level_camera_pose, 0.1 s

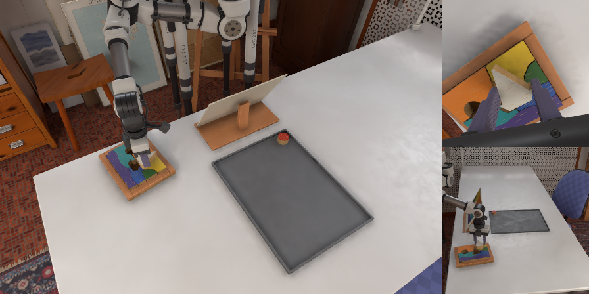R -249 773 608, 1 100 0, 30 0 -95, 44. Base. Camera 852, -1 77 64, 100 1 0
R438693402501600500530500405044 B500500500

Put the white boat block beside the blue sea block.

R430695403500600500534500406034
